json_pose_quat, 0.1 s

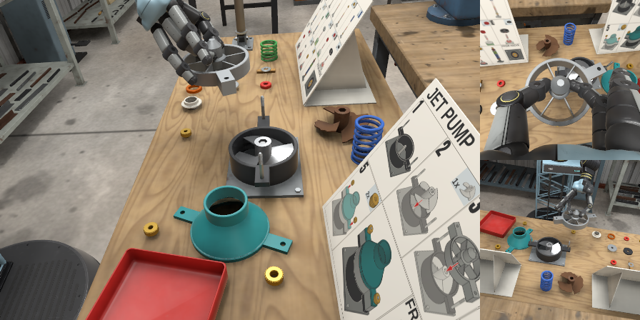R 763 61 238, 68 -23 -70, -32 -95 0, 28, tips 0 -27 175, 30 103 173, 0 25 178, -30 95 176. Base. Camera 775 -712 536, 2 78 -62, 99 -10 -9
{"arm": {"position": [0.763, 0.061, 0.238], "rotation": [0.063, 0.909, -0.149, 0.384], "gripper": 0.028, "thumb": [0.000, -0.027, 0.175], "index": [0.030, 0.103, 0.173], "middle": [0.000, 0.025, 0.178], "ring": [-0.030, 0.095, 0.176]}, "base": [0.000, 0.000, 0.000]}

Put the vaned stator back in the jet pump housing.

{"arm": {"position": [0.776, 0.014, 0.253], "rotation": [0.081, 0.901, -0.192, 0.381], "gripper": 0.014, "thumb": [0.000, 0.000, 0.164], "index": [0.030, 0.108, 0.170], "middle": [0.000, -0.018, 0.156]}}
